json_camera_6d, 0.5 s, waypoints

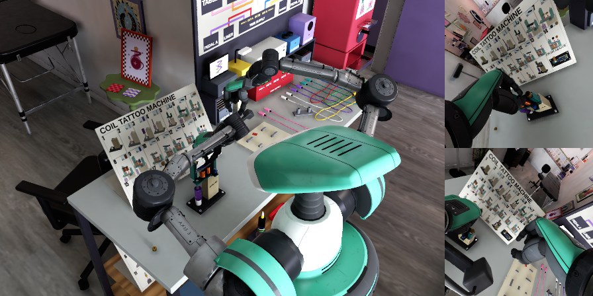R 42 -124 1312, 0 77 64, -85 -34 41, 10, tips 15 29 124, 15 65 126, 6 43 74, -10 40 66, -21 39 60. L -45 34 1305, -4 74 67, 83 40 -40, 0, tips 18 -38 123, 17 -57 124, 7 -44 69, -10 -41 61, -21 -40 56. Base. Camera 1950, 0 -76 -65
{"right": {"position": [0.042, -0.124, 1.312], "rotation": [-0.528, 0.546, -0.651, -0.849, -0.337, 0.406], "gripper": 0.010, "thumb": [0.015, 0.029, 0.124], "index": [0.015, 0.065, 0.126], "middle": [0.006, 0.043, 0.074], "ring": [-0.010, 0.040, 0.066], "little": [-0.021, 0.039, 0.060]}, "left": {"position": [-0.045, 0.034, 1.305], "rotation": [0.562, -0.539, 0.627, 0.826, 0.399, -0.397], "gripper": 0.000, "thumb": [0.018, -0.038, 0.123], "index": [0.017, -0.057, 0.124], "middle": [0.007, -0.044, 0.069], "ring": [-0.010, -0.041, 0.061], "little": [-0.021, -0.040, 0.056]}, "base": [0.000, 0.000, 0.000]}

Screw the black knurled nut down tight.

{"right": {"position": [0.041, -0.123, 1.309], "rotation": [-0.528, 0.548, -0.649, -0.849, -0.337, 0.406], "gripper": 0.010, "thumb": [0.015, 0.029, 0.124], "index": [0.016, 0.065, 0.126], "middle": [0.006, 0.043, 0.075], "ring": [-0.010, 0.040, 0.066], "little": [-0.021, 0.039, 0.060]}, "left": {"position": [-0.048, 0.037, 1.302], "rotation": [0.551, -0.545, 0.632, 0.834, 0.393, -0.389], "gripper": 0.012, "thumb": [0.015, -0.028, 0.125], "index": [0.015, -0.066, 0.126], "middle": [0.006, -0.044, 0.072], "ring": [-0.010, -0.040, 0.066], "little": [-0.021, -0.039, 0.058]}, "base": [0.000, 0.001, 0.000]}
